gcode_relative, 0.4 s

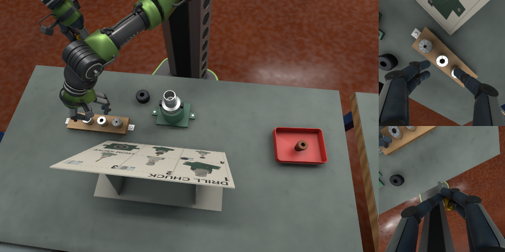R 423 -35 213, 1 -12 -99, 7 -99 12, 0, tips 0 -7 145, 12 6 146, -12 11 147. L 579 89 96, 0 0 -100, 88 -48 0, 45, tips 0 32 146, 12 -30 146, -12 -30 146. Base. Camera 681 542 762, -31 -22 -93, -52 85 -3

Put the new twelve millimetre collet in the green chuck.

T2 G91 G1 X1.6 Y1.4 Z-8.0 A0.0 B0.0 C0.0 S45.2
